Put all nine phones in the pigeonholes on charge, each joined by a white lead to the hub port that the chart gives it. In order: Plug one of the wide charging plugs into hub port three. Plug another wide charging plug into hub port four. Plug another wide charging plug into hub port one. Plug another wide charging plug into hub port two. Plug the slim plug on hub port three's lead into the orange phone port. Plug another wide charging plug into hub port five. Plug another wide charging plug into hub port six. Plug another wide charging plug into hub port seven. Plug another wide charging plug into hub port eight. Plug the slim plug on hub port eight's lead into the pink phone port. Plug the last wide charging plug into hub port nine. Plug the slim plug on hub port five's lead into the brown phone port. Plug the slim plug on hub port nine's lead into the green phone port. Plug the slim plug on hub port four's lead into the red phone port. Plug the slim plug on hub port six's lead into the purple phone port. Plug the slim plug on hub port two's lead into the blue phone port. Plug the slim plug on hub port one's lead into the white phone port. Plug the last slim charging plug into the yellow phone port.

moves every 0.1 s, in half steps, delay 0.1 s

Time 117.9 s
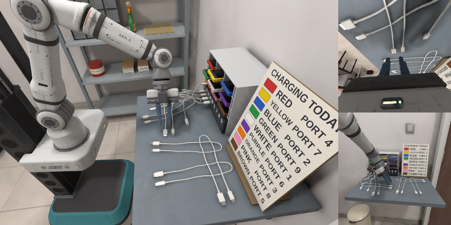C541 R489618367500587450600500499024e409522393

R500502500
hold
R500500500500500500496
R500506500
R500516503500502500500
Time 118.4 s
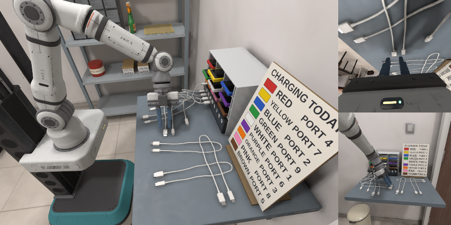C541 R489619367500587450600500499024e409522393

R500524503500504500500
R500526503500504500500
R498522501
R500516500
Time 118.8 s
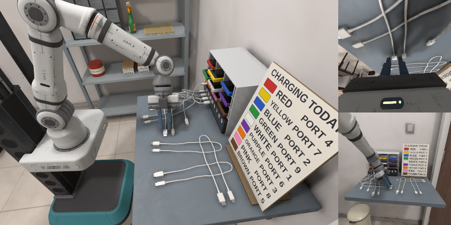C541 R489624368498587450600500497020e412523393

R500510500
hold
hold
R500502500500500500480
